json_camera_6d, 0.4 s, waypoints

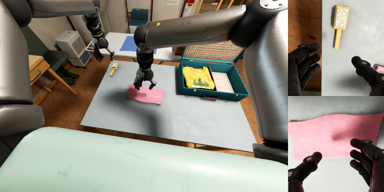R 5 -60 607, 0 53 85, -97 -20 13, 53, tips 0 -36 145, 23 35 147, 0 34 147, -23 34 146. L -264 -264 671, -1 53 85, 99 12 -6, 59, tips 0 39 145, 23 -38 147, 0 -38 147, -23 -38 147. Base. Head 8 58. Camera 575, 0 -53 -85
{"right": {"position": [0.005, -0.060, 0.607], "rotation": [-0.238, 0.825, -0.513, -0.971, -0.203, 0.125], "gripper": 0.053, "thumb": [0.000, -0.036, 0.145], "index": [0.023, 0.035, 0.147], "middle": [0.000, 0.034, 0.147], "ring": [-0.023, 0.034, 0.146]}, "left": {"position": [-0.264, -0.264, 0.671], "rotation": [0.130, -0.841, 0.526, 0.991, 0.117, -0.059], "gripper": 0.059, "thumb": [0.000, 0.039, 0.145], "index": [0.023, -0.038, 0.147], "middle": [0.000, -0.038, 0.147], "ring": [-0.023, -0.038, 0.147]}, "base": [0.000, 0.000, 0.000], "head": [0.140, 1.013]}

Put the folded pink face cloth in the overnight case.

{"right": {"position": [0.005, -0.058, 0.611], "rotation": [-0.246, 0.822, -0.514, -0.969, -0.213, 0.123], "gripper": 0.053, "thumb": [0.000, -0.037, 0.145], "index": [0.023, 0.034, 0.147], "middle": [0.000, 0.035, 0.147], "ring": [-0.023, 0.034, 0.146]}, "left": {"position": [-0.264, -0.262, 0.675], "rotation": [0.130, -0.841, 0.526, 0.991, 0.117, -0.059], "gripper": 0.057, "thumb": [0.000, 0.038, 0.145], "index": [0.023, -0.037, 0.147], "middle": [0.000, -0.037, 0.147], "ring": [-0.023, -0.037, 0.147]}, "base": [0.000, 0.000, 0.000], "head": [0.139, 1.013]}
